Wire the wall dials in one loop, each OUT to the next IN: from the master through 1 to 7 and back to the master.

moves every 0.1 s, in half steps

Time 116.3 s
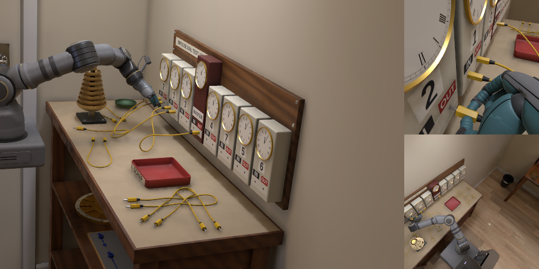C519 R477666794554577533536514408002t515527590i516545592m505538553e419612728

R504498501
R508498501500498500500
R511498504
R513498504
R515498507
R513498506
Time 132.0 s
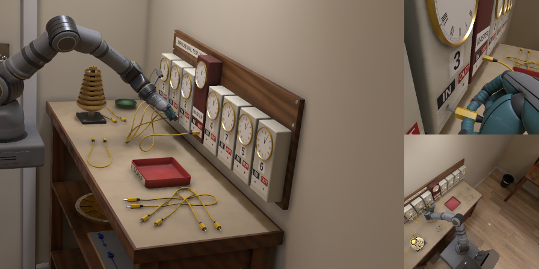C519 R493665754558578525540500408003t513527590i516545592m505538552e406594715

Rt505521486i505479483
hold
R500500498
R496500497
R493502495
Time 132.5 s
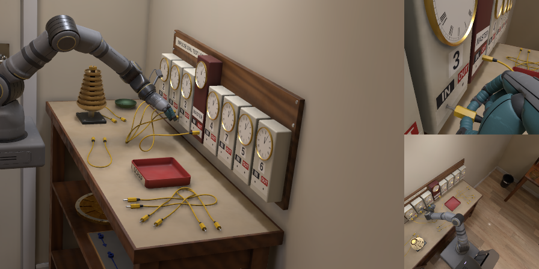C519 R493666754558578525540500408002t515527590i516545592m505538552e406593715

R491500494i505480483
Rt502516489i504483487
Rt502512493i503487491m500500499
Rt501509495i502489494
hold
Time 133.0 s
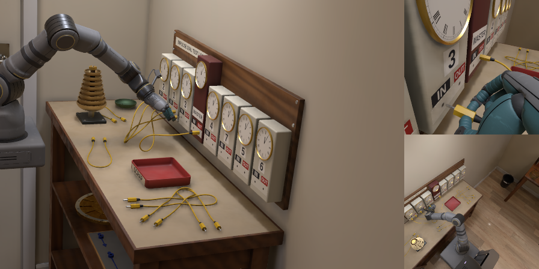C519 R492666753558578525540500408002t516527590i516545592m505538552e405593715

hold
hold
hold
R500504498
R503506496
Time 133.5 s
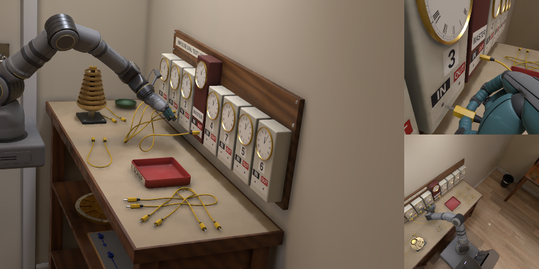C519 R492666753558578525540500408003t516526590i516545592m505538551e405593715

R507506497m500499501
R508502499
R509498504500502500500
R509494506
R509494506
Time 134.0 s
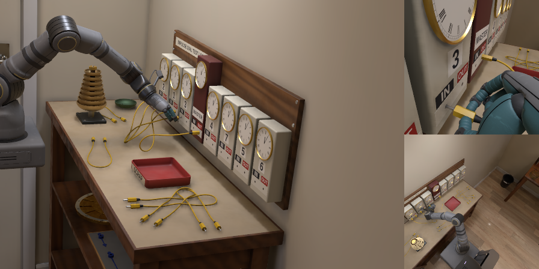C519 R493666753558578524539500408002t516526590i516545592m505537552e406594715

hold
hold
R502500500t502512493i502488491
Rt502515491i503486489
Rt502518489i503483486
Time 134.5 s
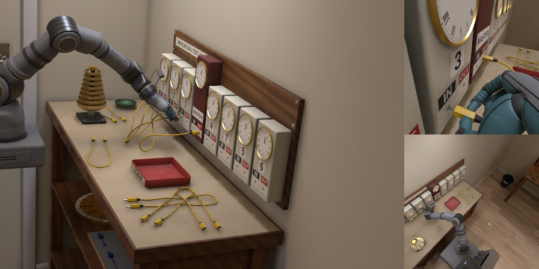C519 R494666754558578525539500408002t515526590i516545592m505537552e407594716

R504500501i504484488
R508500503t502513492i503487491m500501500
R511498506t501511494i502489493
R513498506t502513492i503487491
R513500506t502515491i503485489
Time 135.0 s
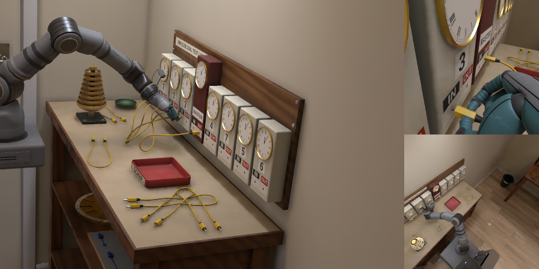C519 R495666754558578524539500408003t515527590i516545592m505538552e407595716

R511500508t503517489i504483487
R513500508t503519488i505481485
R513500508t503521486i505479483
R514500511
R512500510
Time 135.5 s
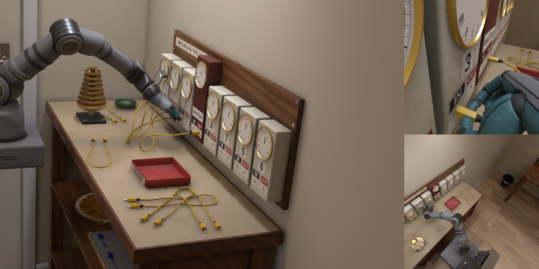C519 R496666755558578524539500408002t515527590i516545592m505538552e409596717

R511500508500500500500
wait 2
R509500508
hold
Rt503516491i504483488
R504500503t501506497i501493496
R496500499t500499500i500500501
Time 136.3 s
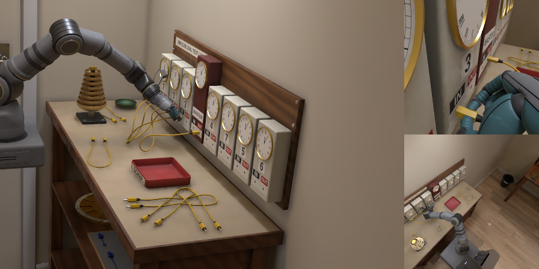C519 R496666755558578524538500408002t515528590i515546592m505538552e409596717

Rt500498500i500501500
R496500499t500498500i500501500
Rt500497499i500502499e503504494
Rt499494500i499506499m500499501
Ri499510498m500499505
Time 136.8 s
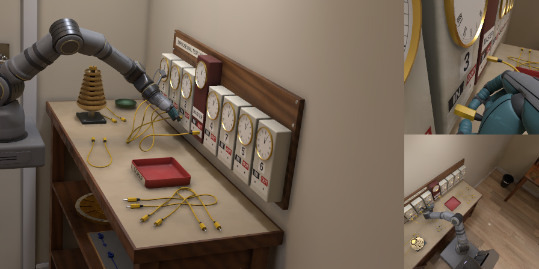C519 R496666755558578524539500408010t514522590i515551592m505538553e408596716

Rt500498501m500498506
R498496498i499505500m500499506
R491480496i500501500m500500505
R475458491m500500504
R452436483
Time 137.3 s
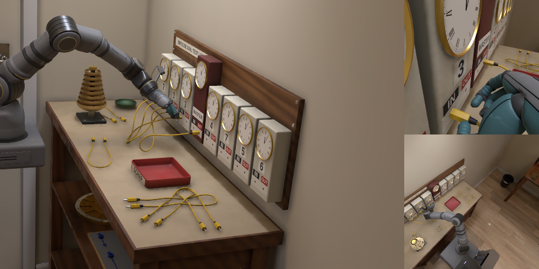C519 R493661754558578524539500408013t514521591i514558591m505537561e406594715

R438428474
R447446478m500500501
hold
hold
hold
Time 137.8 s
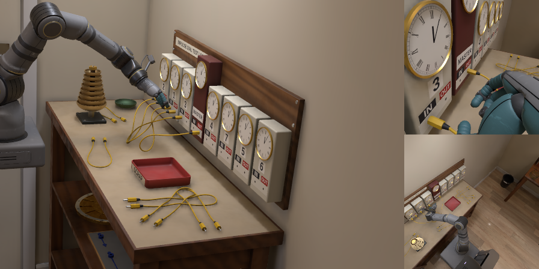C519 R485653751558578524539500408013t515521591i514558591m505536562e395585714

hold
B500499500
B499492500
B497480500
B495465501
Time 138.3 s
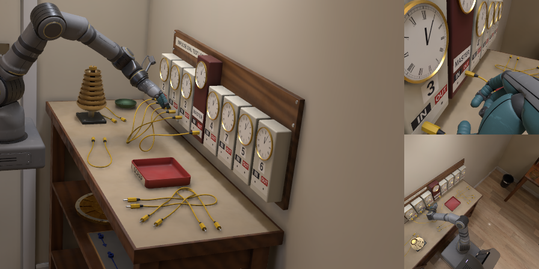C519 R486653747558578524539500408013t515521591i514558591m505536562e396585710

B493453501
B491444501
B491440501
B491439502
B492443502
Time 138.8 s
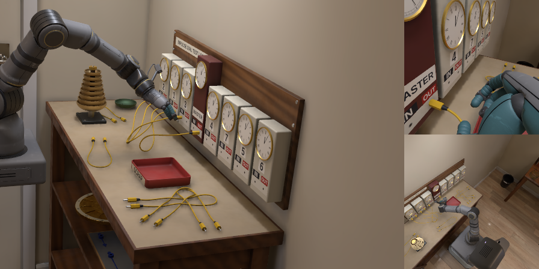C519 R494653717558578525539500408013t515521591i514558591m505536562e403585683

B492451501
B494463501
B496477501
B499490500
hold
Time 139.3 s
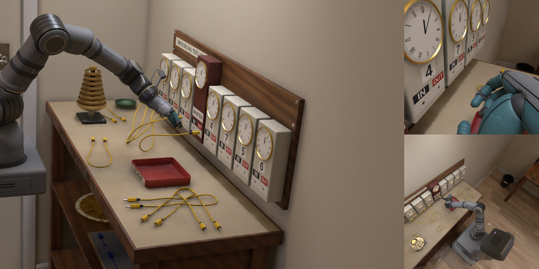C519 R497653703558578525539500408013t515521591i514558591m505536562e407585666

hold
hold
hold
R478508541500480500500
R454514585500458498500
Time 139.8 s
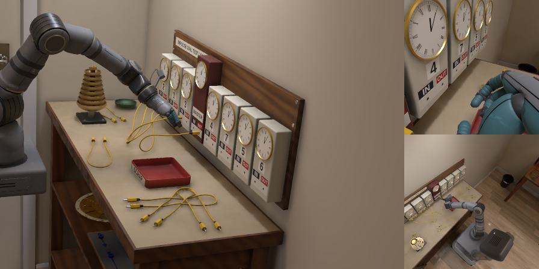C519 R495654707556578528544500410013t515521591i514558591m505536562e407585666

R436520620502440498500
R428522629502436498500
R427524633502434498500e494496509
R427526635502434498500e507504507
R429524635504432499500e519510507
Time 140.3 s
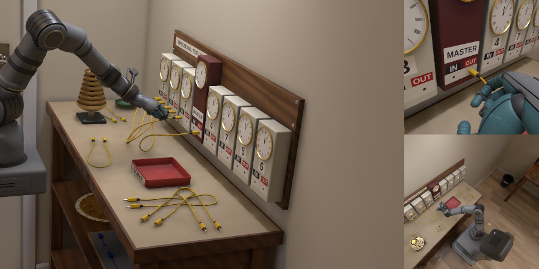C519 R481658733541577550577500437013t515521591i514558591m505536562e404583669

R429524635504432499500e529516509
R429524634504432499500e536522513
R429524634504434499500e546532516
R429524635504434501500e551538523
R429524635504434501500e554544530
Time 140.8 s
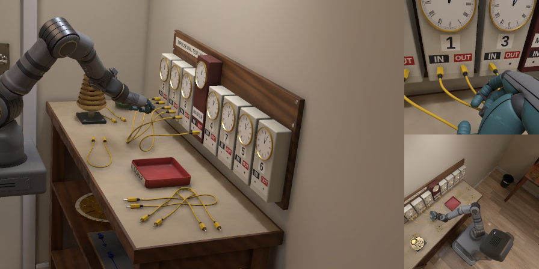C519 R464664763512575565598500481013t515521591i514558591m505536562e412588673

R429524635504432501500e552550540
R431524636504432501500e548554549
R431522636506432501500
R431524634506434501500
R434534628504434501500
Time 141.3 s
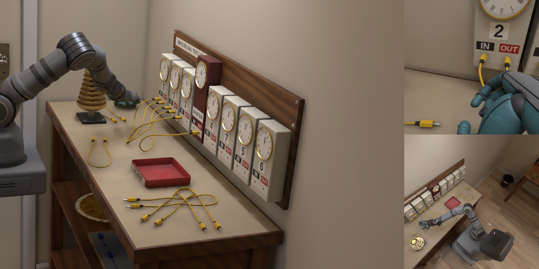C519 R446669795475573564593501536013t515521591i514558591m505536562e422599684

R442548616504438501500
R461566578502456500500
R482574542502478500500
R498556512
R504528501
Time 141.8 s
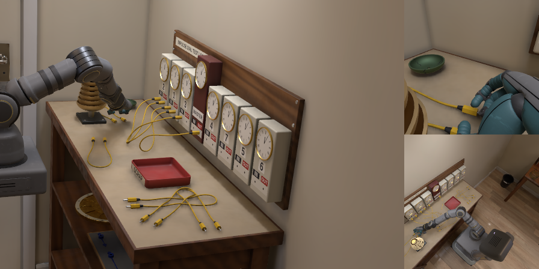C519 R439682808460572557582501557013t515521591i514558591m505536562e425611698

hold
hold
hold
hold
R514512523500498500500
R525524543500496500500
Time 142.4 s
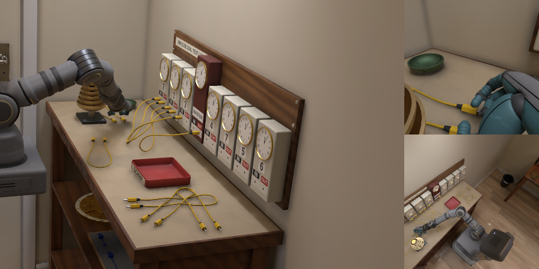C519 R439683809460572557582501557013t515521591i514558591m505536562e426613698

R527534552
R521536540502496498500
R513534521
R509530508t500503500i500498500
R502524500t499505500i500495500
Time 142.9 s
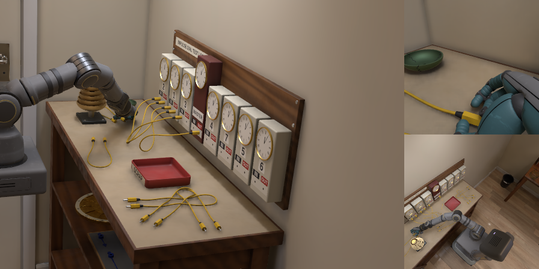C519 R443690816459572556581500559013t518521591i514557591m505536562e423619708

R500522502
Ri501495500
R495518503t495501500i501495500
Rt496495500
Rt498496500i500496501
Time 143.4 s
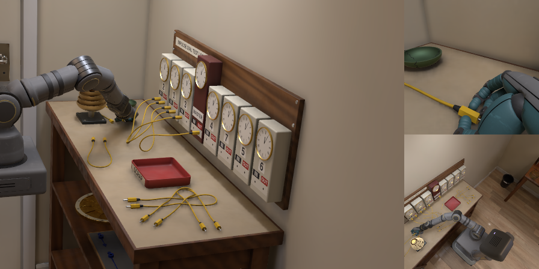C519 R444692816459572556581499559005t516526590i516550591m505536562e424621708

Ri500496501
Ri500496501
Ri500500501
Rt500508497i501494496m500500499
Rt501517493i503487491m500500497
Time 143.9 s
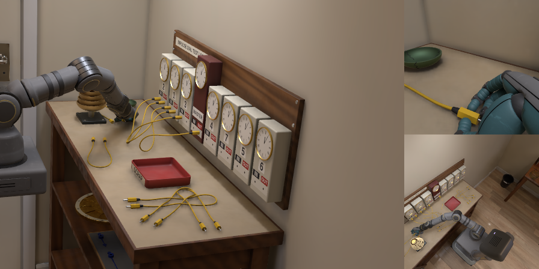C519 R444692816459572557581499559005t516525589i516547591m505536562e424621708

Rt502522488i504482486
Rt501520489m500500497
Rt501521488i504481488m500500497
hold
R500504500t501521487i504481487m500500497
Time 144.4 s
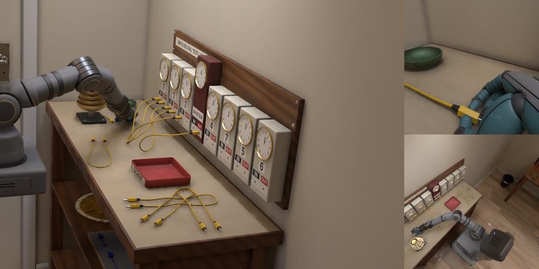C519 R444692816459572557581499559002t516527590i516546591m505537558e424621708

R498492498
R499474494
R496450477498492500500i505481485m500500498
R496428455498486500500t502517489i504484488m500500498
R495428426498476500500t501513492i503487491m500500498e475410461
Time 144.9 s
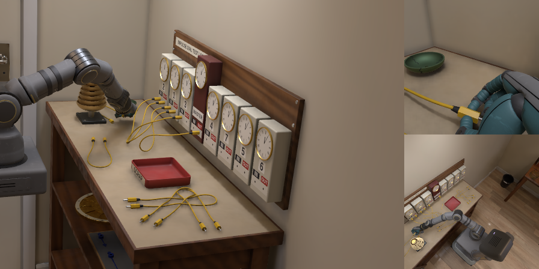C519 R443685813457572554578499562001t515528590i516546591m505537555e421613706

R495438404496472499500t501510494i502490493m500500498e482418444
R494454387496468497500t501512493i502488492m500500498e488430433
R493466379496466497500t502515491i503486490m500501498
R494476375496466497500t502517490i502484489
R496482373496466497500t503519488i503483487
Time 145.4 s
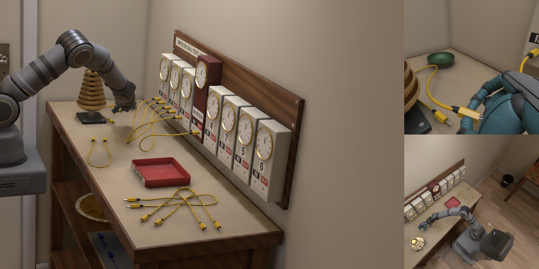C519 R442675793449574544565500576002t515527590i516546591m505538552e419598692

R501488372496466497500t503521486i504481485
R503492372498466498500m500500501
R507496373498466498500
R507498373498464498500
R509498374496464497500
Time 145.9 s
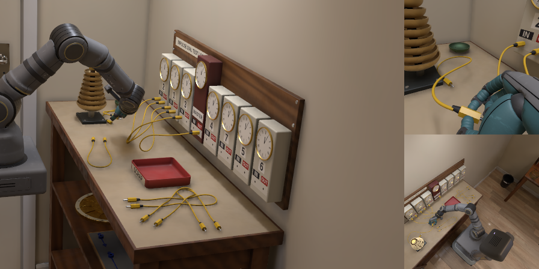C519 R442673763442576528542499591001t514528589i516546591m505538553e417593680

R509500374497464495500
R511502374497466495500
R511502374499466496500
R513502374498466498500
R513504374498464498500
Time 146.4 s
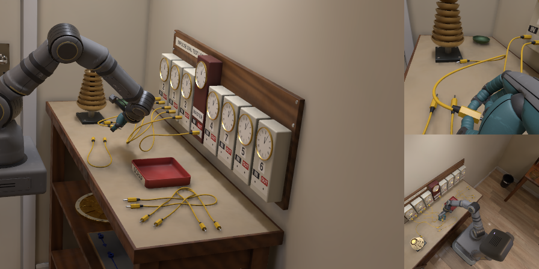C519 R444674739440579514521500598001t514528589i516546591m505538553e416592672

R513506374498464498500
R513506374499466496500
R511506374499466496500
R510506376501466496500
R512508376501464496500
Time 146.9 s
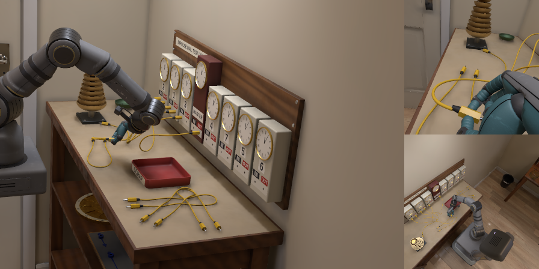C519 R446675712441580498497500600001t514528589i516546591m505538553e418593666

R514512377501466496500
R518520377499466496500
R519530382499466496500
R519544396500468498500t504520487
R517556416500470498500
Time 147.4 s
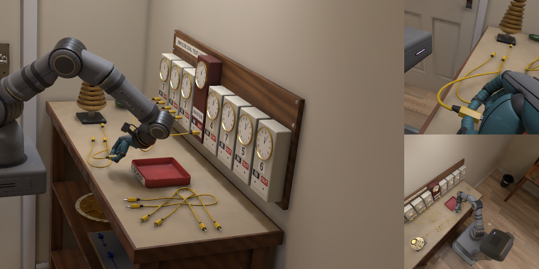C519 R450680683446582483470500595001t514528589i516546591m505538553e422599659

R512560445500480498500
R507558473
R501546492t504519488i504483487
R500536500t504515491i503486490m500500499
R500520500t503511495i502490494m500500498
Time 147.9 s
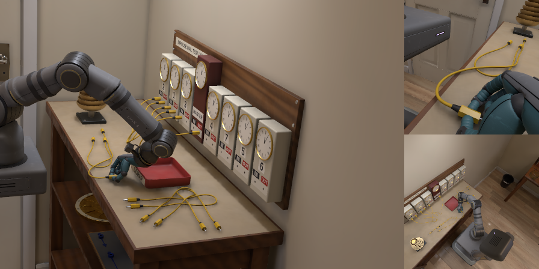C519 R451691676448583479462500592001t515528589i516546591m505538553e427607658

Rt502508496i501492495m500500499
Rt502510495i502491495
Rt502513493i503489493m500500501
Rt502515492i503487492
R502504500501500496500t502518490i504485490
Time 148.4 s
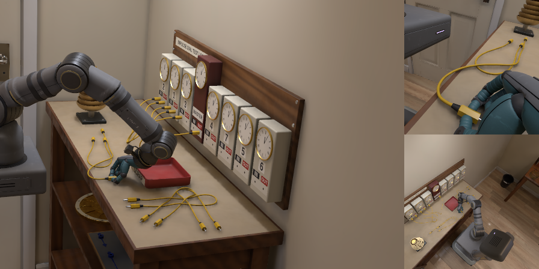C519 R451692676448583479461500592002t516527589i516546590m505538552e427607658

R502504500507500481500t502520488i504483488
R500504498515500464500t502521487i504482487
R500502498519500451500
R500502498522502445500
R500502500522502445500
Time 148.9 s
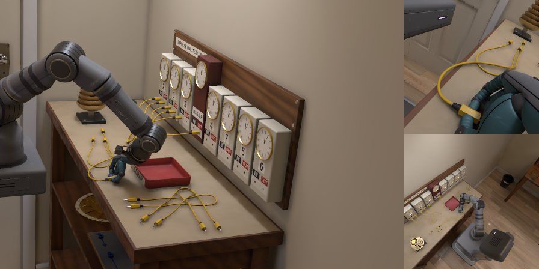C519 R452692676471595488461500592001t516528589i516546590m505538552e419598654

R500502500522500445500
R498502500522500445500
R498502500522500443500t503519489
R498504500522500443500
R498504500524500443500e448478472
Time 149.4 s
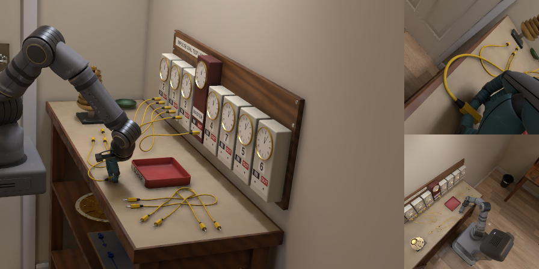C519 R453692677511599505461500592001t516529588i516546590m505538552e406589649

R498506500524500443500
R496508499524500445500e447504435
R496510501522500445500e429540386
R498510500522500447500t502519490e413574354
R500506500515502460500e426572381
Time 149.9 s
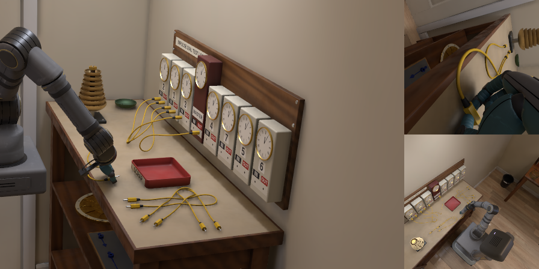C519 R453691677548585521461500592000t516529588i516545589m505538552e393592633

hold
R504506501504500491500
hold
R506506501500500498500
hold
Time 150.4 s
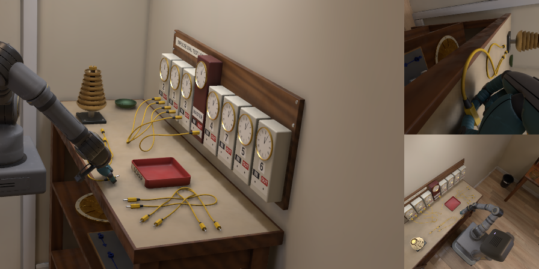C519 R453691677556579524461500592001t515529588i516545589m505538552e387597625

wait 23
R504508503
hold
hold
hold
hold
hold
hold
hold
hold
hold
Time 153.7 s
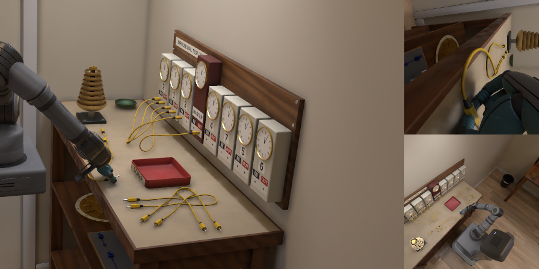C519 R453691677557579524461500592000t515529588i516545589m505538552e387597625

hold
hold
hold
hold
hold
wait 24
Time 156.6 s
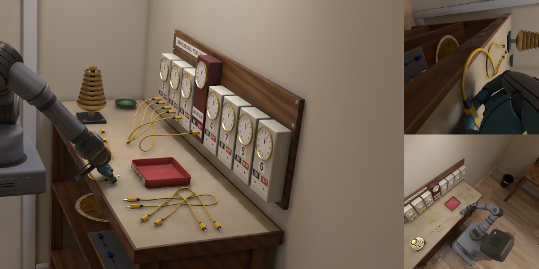C519 R453691677557579524461500592000t514529588i516546590m505538552e387597625

hold
hold
hold
hold
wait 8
R504492501e492500499
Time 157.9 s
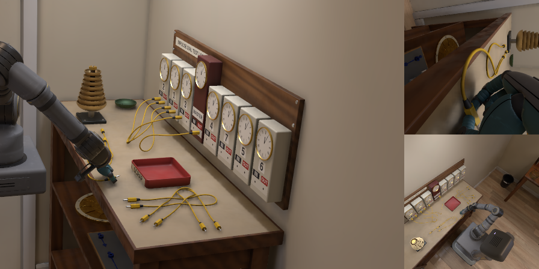C519 R454691677557579524461500592000t514529588i516546590m505538552e387597625

R504470503e478494500
R504436503500500502500e458480507
R507406507t504517490i504482486e449474513
R530392528497500504500t504514493i504485489e472474517
R559392555497500506500t504516492i504483487e513474531
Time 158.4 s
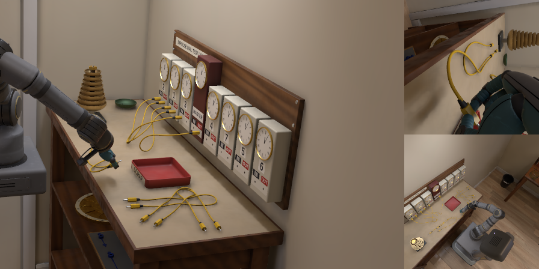C519 R455677678556580523461500592001t516529589i516546591m505538552e380593627

R587402583497500508500t503518490i505482485
R602412600499500508500t502519489i505481484
R609420607499500508500
R610422609499500508500
R612424610497500506500
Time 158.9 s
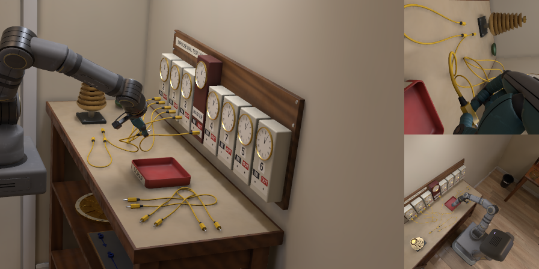C519 R476658698550584521461500592000t518529589i516546591m505538552e397590638

R608428611497500506500
R585450623497500506500
R553480634497502508500
R500526634497502506500
R462562621497502506500
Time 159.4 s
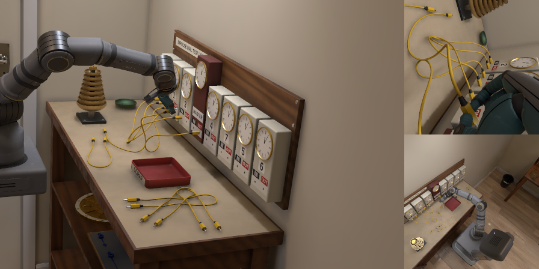C519 R491650724545587519461500592000t518529589i516546591m505538552e415593655

R472580599499500504500
R508576581499500504500
R542560558
R552542540
R537522519
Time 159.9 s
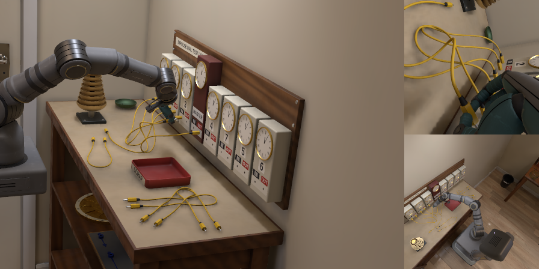C519 R492664741543588518461500592000t518529589i516546591m505538552e424601664

R519510507
Rt500517491i504482485
Rt500513494i504485488m500500499
Rt499508497i503488492
Rt499506498i502490493
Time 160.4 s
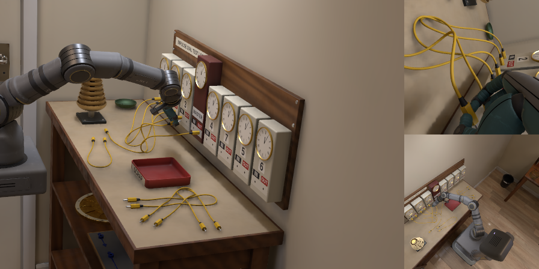C519 R494665743543588518461500592001t517529589i516546591m505538552e426603666

hold
R507502505t499508497m500500501
R512506510
R518510515
R518510515
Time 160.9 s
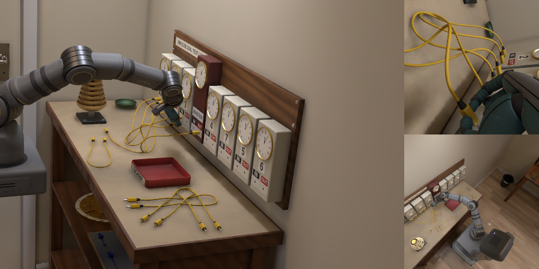C519 R496666744543588518461500592002t515527590i516546591m505538552e427605668

R516506513
R513502508
R511498504
R510498502
R508498501
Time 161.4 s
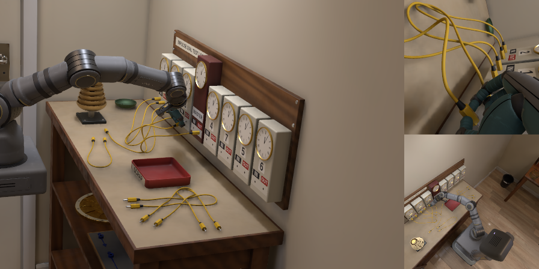C519 R499667746543588518461500592002t515527590i517545590m505538552e429607670

R506498501t502510496
R504496499500498502500t502513494i502488492
R505492497500496502500t502515492i502487490
R507490495500494502500t502517491i503485489
R507490495500494502500t503519489i504483487
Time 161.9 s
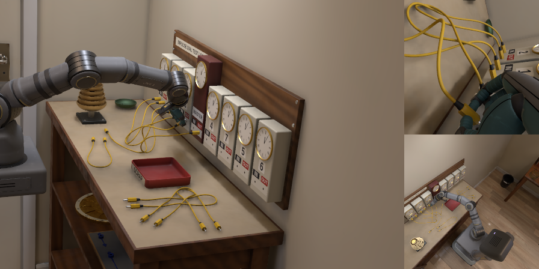C519 R500666746542589519460500592002t516528589i516545590m505538552e429608671

Rt503520488i504482486
hold
R502498500
hold
hold
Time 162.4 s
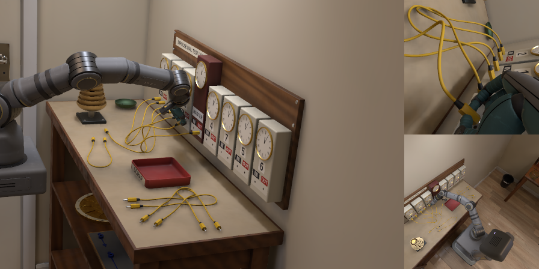C519 R500665745541589519458500591001t516528589i516545590m505538552e430609671

R498498498
R494498497
R491498494
R489500494t501516492i504485489
R491500494t501512495i503488492m500500499
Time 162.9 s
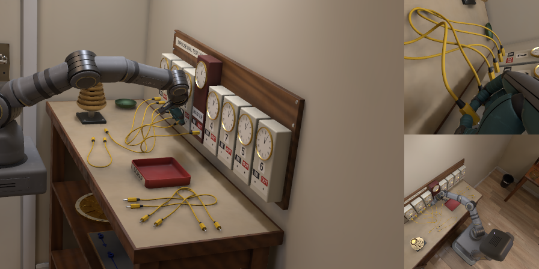C519 R499665745541589519458500591001t516528589i516545590m505538552e429608670

Rt500508497i502491495
hold
R500498500500498502500
hold
hold
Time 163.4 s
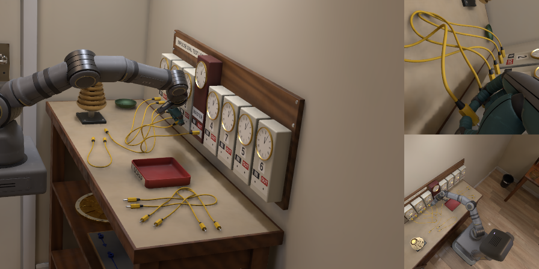C519 R498665744541589519458500591002t516527590i516545591m505538551e429607670

hold
R500512500
R502520502
R504520503
R508510503
